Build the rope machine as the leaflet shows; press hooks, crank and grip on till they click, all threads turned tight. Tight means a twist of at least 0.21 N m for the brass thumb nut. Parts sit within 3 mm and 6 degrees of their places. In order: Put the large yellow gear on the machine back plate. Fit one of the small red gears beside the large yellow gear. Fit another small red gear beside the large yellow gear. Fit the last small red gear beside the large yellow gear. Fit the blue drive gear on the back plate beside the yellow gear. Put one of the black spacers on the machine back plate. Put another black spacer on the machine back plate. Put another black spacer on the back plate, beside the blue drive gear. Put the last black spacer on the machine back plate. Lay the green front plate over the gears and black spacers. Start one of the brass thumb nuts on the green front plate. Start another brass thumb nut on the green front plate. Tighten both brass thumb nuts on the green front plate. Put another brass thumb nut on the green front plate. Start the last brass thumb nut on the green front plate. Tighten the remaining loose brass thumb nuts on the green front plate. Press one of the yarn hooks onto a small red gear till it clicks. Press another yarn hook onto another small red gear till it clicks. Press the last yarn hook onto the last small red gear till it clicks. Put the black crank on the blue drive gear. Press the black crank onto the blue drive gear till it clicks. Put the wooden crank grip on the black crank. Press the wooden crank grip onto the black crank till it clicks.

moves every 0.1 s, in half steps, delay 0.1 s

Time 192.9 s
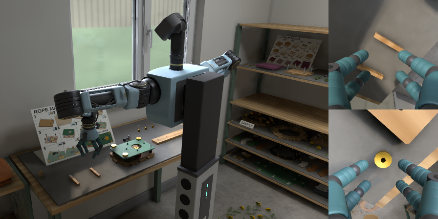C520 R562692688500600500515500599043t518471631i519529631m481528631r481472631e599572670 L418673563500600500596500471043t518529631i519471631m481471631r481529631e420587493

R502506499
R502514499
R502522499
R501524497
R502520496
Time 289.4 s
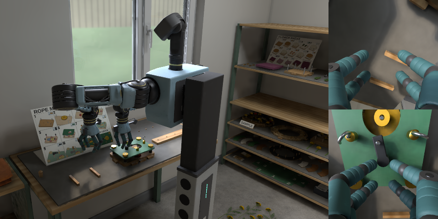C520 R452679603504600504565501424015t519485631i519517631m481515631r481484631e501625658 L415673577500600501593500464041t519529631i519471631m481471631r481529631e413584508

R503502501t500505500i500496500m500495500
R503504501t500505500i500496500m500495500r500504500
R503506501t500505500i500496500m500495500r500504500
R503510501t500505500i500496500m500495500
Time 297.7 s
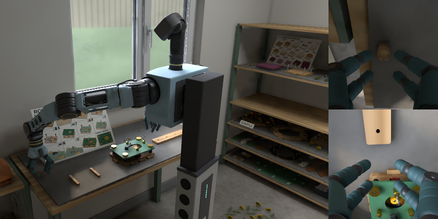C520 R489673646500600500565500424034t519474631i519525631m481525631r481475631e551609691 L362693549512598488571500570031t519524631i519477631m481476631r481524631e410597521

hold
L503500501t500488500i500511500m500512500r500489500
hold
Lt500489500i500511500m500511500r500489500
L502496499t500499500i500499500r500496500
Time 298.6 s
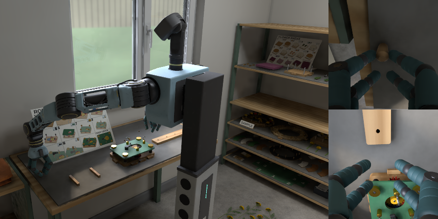C520 R489673646500600500565500424034t519474631i519525631m481525631r481475631e551609691 L362693549512598488571500570014t519514631i519483631m481491630r481510629e410597521

L507480503m500517490r500483491
L513466506500496500500
L537440519500484500500
L563418538500470500500
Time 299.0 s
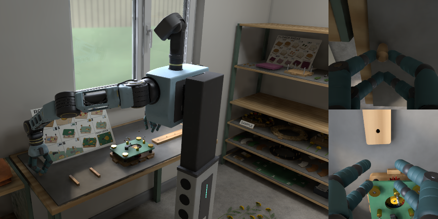C520 R489673646500600500565500424034t519474631i519525631m481525631r481475631e551609691 L363689550512599488570500571012t519513631i519484631m481495628r481506628e410593517

L593408558500456500500
L618412573500444500500
L630436582499438498500e511466473
L634462587501436497500e503478493
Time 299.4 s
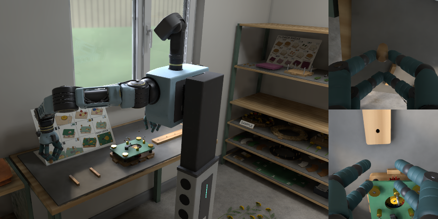C520 R489673646500600500565500424034t519474631i519525631m481525631r481475631e551609691 L380674561514599492549501587012t519513631i519484631m481495628r481506628e413585508

L634482587501434497500
L634494587501434497500
L634498587501434497500
L634498587501434497500
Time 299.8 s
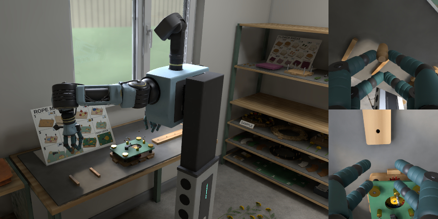C520 R489673646500600500565500424034t519474631i519525631m481525631r481475631e551609691 L403671576516599498511501599012t519513631i519484631m481495628r481506628e412584511

L631498586502434499500e485494553
L629498587503434498500e485494568
L629500587503434498500e485496579
L629500587502434496500e489500596
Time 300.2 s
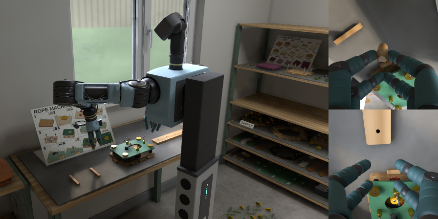C520 R489673646500600500565500424034t519474631i519525631m481525631r481475631e550609691 L426671591515599505472500596012t519513631i519484631m481495628r481506628e409583522

L628500586501436497500e494508607
L627500584502436499500e501512614
L623500582502438499500e509518616
L614500575503440498500e517518613
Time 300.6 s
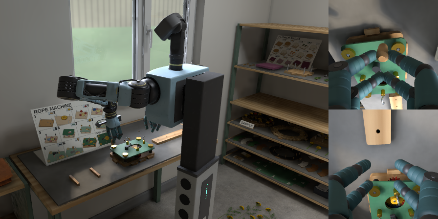C520 R489673647500600500565500424034t519474631i519525631m481525631r481475631e550609691 L447671606512599510437500578012t519513631i519484631m481495628r481506628e409584541

L592500559503454498500
L564498542502468499500
L536500522502482499500
hold
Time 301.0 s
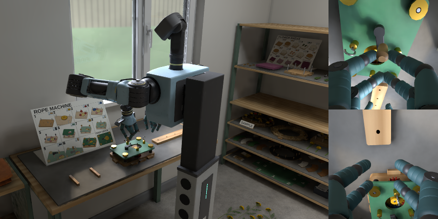C520 R489673647500600500565500424034t519474631i519525631m481525631r481475631e551609691 L462671616509599513419500559012t519513631i519484631m481495628r481506628e412586555

L504500499
hold
hold
hold
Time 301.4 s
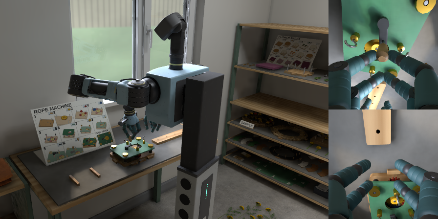C520 R489673647500600500565500424034t519474631i519525631m481525631r481475631e551609691 L463671617510599514418500557012t519513631i519484631m481495628r481506628e413587555

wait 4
L499500496499500498500
L497504495498500497500
L495506496497500495500
L496508498
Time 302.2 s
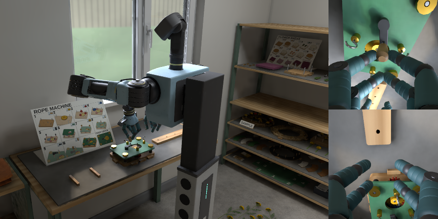C520 R489673647500600500565500424034t519474631i519525631m481525631r481475631e551609691 L463672616511598513418502557012t519513631i519484631m481495628r481506628e412587554

L499510498
L501510497
L501510497
L501510497
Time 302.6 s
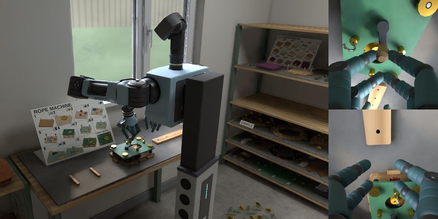C520 R489673647500600500565500424034t519474631i519525631m481525631r481475631e551609691 L462673616512598513418503557012t519513631i519484631m481495628r481506628e412588554

L501510497
L501510497
L501508497
hold
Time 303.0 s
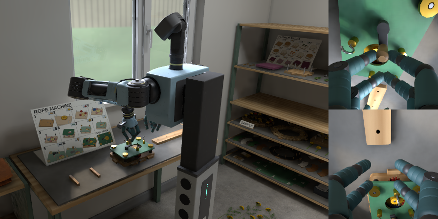C520 R489673647500600500565500424034t519474631i519525631m481525631r481475631e551609691 L462675616512598512418503557012t519513631i519484631m481495628r481506628e413589554

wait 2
L501500497t500488495i500521490m500512493r500488494
L501502497t500496498i500508497m500504498r500496498
Lt500501500i500499500m500499500r500501500
L501498497t500503500i500497500m500497500r500503500
L501492497t500505500i500495500m500495500r500505500
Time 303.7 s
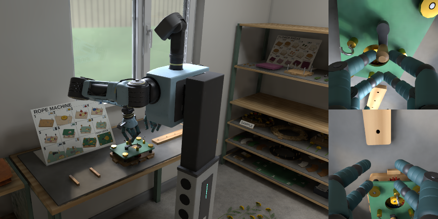C520 R489673647500600500565500424034t519474631i519525631m481525631r481475631e551609691 L462676616512598512418503557017t519515631i519482631m481493628r481508628e413590555

L501486497t500506500i500494500m500490502r500509502
L502474499i500496500m500489502r500509502
L502466499i500499500m500491502r500508502
L502472499i500502500m500494501
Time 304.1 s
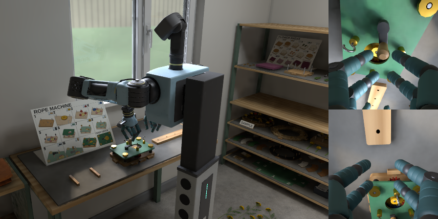C520 R489673647500600500565500424034t519474631i519525631m481525631r481475631e551609691 L462672616512598513418503557027t519521631i519478631m481483630r481517630e412588554

Li500502500m500496501r500504501
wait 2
L501500497
Lt500495500i500505500m500504500r500496500
L503500498
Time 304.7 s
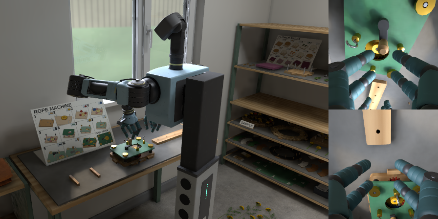C520 R489673647500600500565500424034t519474631i519525631m481525631r481475631e551609691 L462670616512598513418503557025t519521631i519479631m481480631r481520631e412587553

L504502499i500505500m500504500
L504502499t500495500i500505500m500504500r500496500
L503502498t500495500i500505500m500504500r500496500
L502502499i500505500m500504500
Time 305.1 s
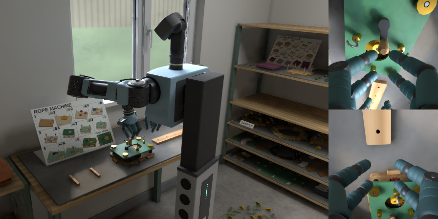C520 R489673647500600500565500424034t519474631i519525631m481525631r481475631e551609691 L463670616512598513418503557013t519514631i519485631m481485631r481515631e412587554

L502504499t500495500i500505500m500504500r500496500
L502508499t500495500i500505500m500504500r500496500
L501510497t500495500i500505500m500504500
L501512497t500495500i500505500m500504500r500496500
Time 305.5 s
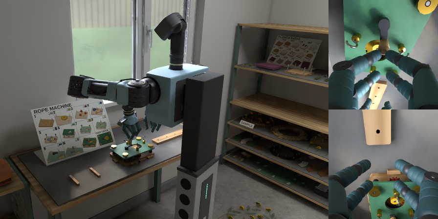C520 R489673647500600500565500424034t519474631i519525631m481525631r481475631e551609691 L463672616512598513418503557001t519508631i519491631m481489631r481511631e412588554

L501514497i500504500m500504500r500496500
L502518496t500501500m500504500
L502520496i500502499m500504500r500496500
L502522496t500496498i500506497m500503498r500497498
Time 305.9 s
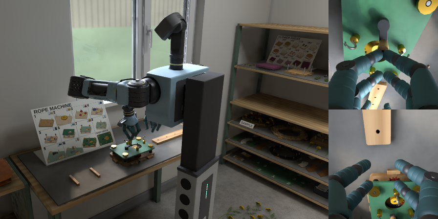C520 R489673646500600500565500424034t519474631i519525631m481525631r481475631e551609691 L463672616512599513418502557000t519508631i519492632m481493631r481508631e413588555

Lt500492498i500510496m500507497r500493497
Lm500507496
L499518496
L499512496t500492497
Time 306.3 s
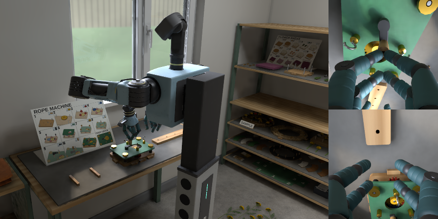C520 R489673646500600500565500424034t519474631i519525631m481525631r481475631e550609691 L463673617511599512418502557000t518508631i519492631m481494630r481507630e413588555

L501506494e500496500
L502498496e499492498
L502492496e500490500
L502490496e499498496
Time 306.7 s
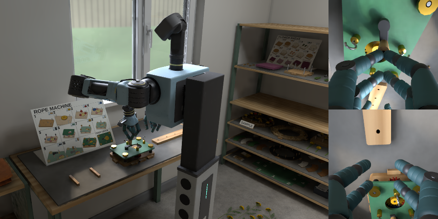C520 R489673647500600500565500424034t519474631i519525631m481525631r481475631e551609691 L463672616512599512418503557000t518506631i519494631m481494630r481507630e413587555

hold
L501496497500500500500i500509496m500507497r500493497
Lt500493497i500511495m500508496r500492496
Lt500492497i500512495m500509496r500490496
Li500512494m500510495r500490495
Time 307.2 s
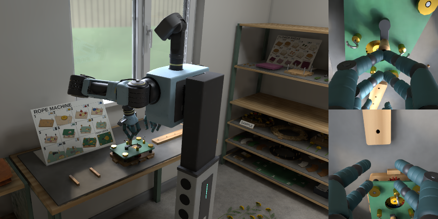C520 R489673647500600500565500424034t519474631i519525631m481525631r481475631e551609691 L463671616512599512418503557000t518506631i519494631m481494630r481506630e412587555

Lt500498498i500505496m500503497r500497497
L501498497t500509500i500492499m500491500r500508500
Lt500517500i500483500m500483501r500516501
L501500497t500516501i500483501m500483502r500516502
L502504499
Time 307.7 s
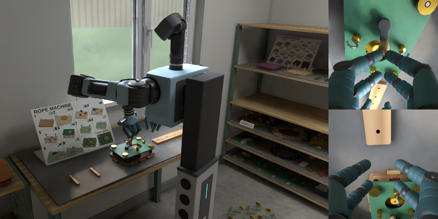C520 R489673647500600500565500424034t519474631i519525631m481525631r481475631e551609691 L463671616512599512418503557015t518517631i519485631m481485630r481515630e412587554

L502508499
L502516499m500498500
L501524497
L501522497
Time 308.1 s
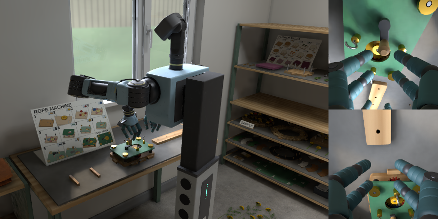C520 R489673647500600500565500424034t519474631i519525631m481525631r481475631e551609691 L463673616512599512418503557030t518523631i519477631m481477631r481523631e413588555

L501516497
hold
hold
hold
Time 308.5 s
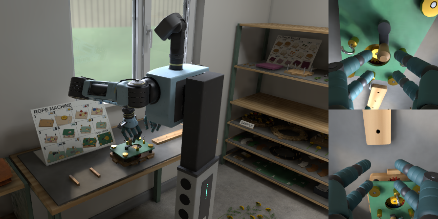C520 R489673647500600500565500424034t519474631i519525631m481525631r481475631e551609691 L463676616512599512418503557031t518523631i519476631m481477631r481523631e413590555

L501500497t500494500i500506500m500506500r500493500
Lt500488500i500512500m500512500r500488500
Lt500492500i500507500m500507500r500493500
Lt500494498i500509497m500509497r500491497
Lt500490495i500517493m500516493r500484493
